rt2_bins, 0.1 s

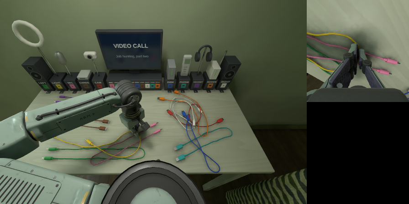R 521 82 28, 0 0 -100, 73 -69 0, 2. Base. Head 0 50. Camera 233 0 573, 65 0 -76, 0 -100 0

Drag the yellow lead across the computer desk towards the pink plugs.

0 128 128 128 128 128 128 229 128 128 128 128 128
